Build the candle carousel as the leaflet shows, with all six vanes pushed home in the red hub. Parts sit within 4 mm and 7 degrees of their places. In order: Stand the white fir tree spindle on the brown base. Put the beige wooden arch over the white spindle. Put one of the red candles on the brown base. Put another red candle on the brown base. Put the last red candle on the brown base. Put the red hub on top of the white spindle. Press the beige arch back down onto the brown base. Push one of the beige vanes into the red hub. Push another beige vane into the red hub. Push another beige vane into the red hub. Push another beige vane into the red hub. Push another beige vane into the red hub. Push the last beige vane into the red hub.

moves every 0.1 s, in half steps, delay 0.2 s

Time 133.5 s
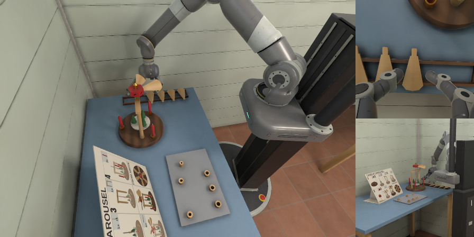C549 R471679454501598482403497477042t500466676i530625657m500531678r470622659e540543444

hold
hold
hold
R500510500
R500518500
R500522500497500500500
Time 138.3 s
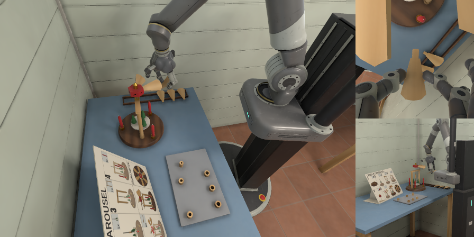C549 R495640430507598516432493573030t500472676i530600674m500525678r470602674e561507399

R530482449515534506500
R529484447515534506500
R526486447514532504500
R522484445515532506500
R519484445516532507500
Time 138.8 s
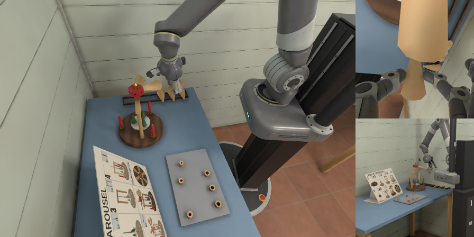C549 R504635416510596527460479589030t500472676i530600674m500525678r470602674e570502390

R515484443515532509500
R510484443515532509500
R506484441516532510500
R497486440516532510500
R488486442516532510500
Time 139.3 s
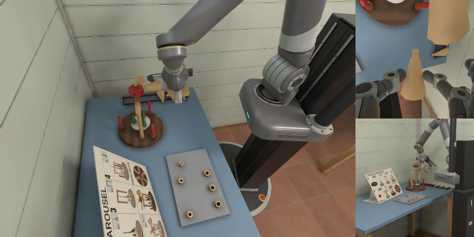C549 R508630401512592537490464593030t500472676i530600674m500525678r470602674e574501384

R478484445516532513500
R471484449516530513500
R463486455516528513500
R451488463516528513500e458526468
R436490475513524513500
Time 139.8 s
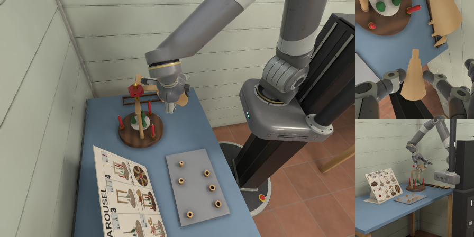C549 R504626386515587547523451584030t500472676i530600674m500525678r470602674e569505375

R427492487510518510500
R436496504507510505500
R450500518503504503500
R468500518
R485500510
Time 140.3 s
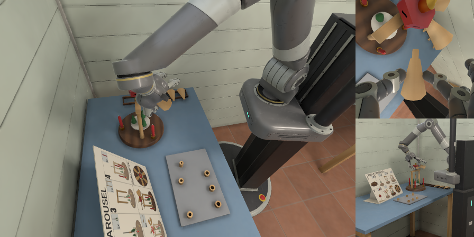C549 R488623381517583554543445571030t500472676i530600674m500525678r470602674e557513367

hold
R498500501
hold
hold
R497500503502500499500
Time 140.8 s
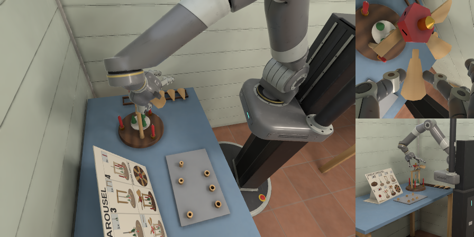C549 R483623383516583554544445571030t500472676i530600674m500525678r470602674e554515367

R492500506
R489502506502500499500
R494500505
R495500504
R495500504
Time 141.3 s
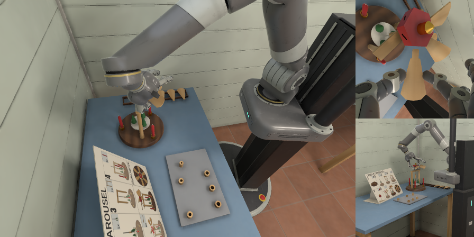C549 R482623384517582554544444571030t500472676i530600674m500525678r470602674e552516367

R494500505
hold
R495500504
R495500504
hold
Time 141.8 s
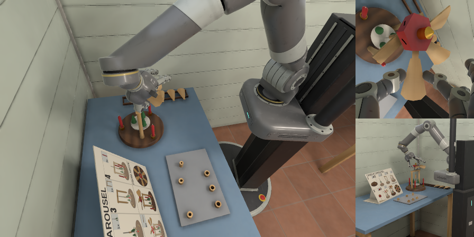C549 R481623385517582555544444570030t500472676i530600674m500525678r470602674e552516367

hold
hold
hold
hold
R495500504501500502500
